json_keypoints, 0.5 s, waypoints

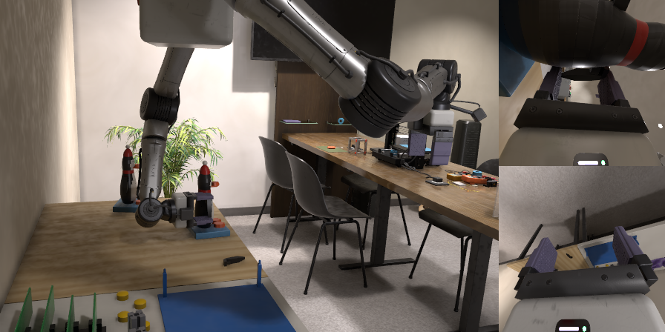R 536 -103 1136, 0 0 -100, 0 -100 0, 94. L 61 255 897, 97 26 0, 0 0 100, 61. Base. Camera 8 -1074 1323, 13 97 -22, 99 -12 4
{"right": {"points": [536.0, -103.4, 1255.5, 536.1, -46.4, 1135.5, 536.1, -160.4, 1135.5]}, "left": {"points": [-54.5, 223.2, 896.8, 61.3, 254.5, 937.5, 61.3, 254.9, 856.1]}, "base": [0.0, 0.0, 0.000]}

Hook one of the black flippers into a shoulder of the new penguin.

{"right": {"points": [536.0, -103.5, 1255.5, 536.1, -46.5, 1135.5, 536.1, -160.5, 1135.5]}, "left": {"points": [-55.0, 222.4, 890.8, 60.8, 253.7, 926.6, 60.8, 254.0, 855.1]}, "base": [-0.1, 0.2, 0.000]}
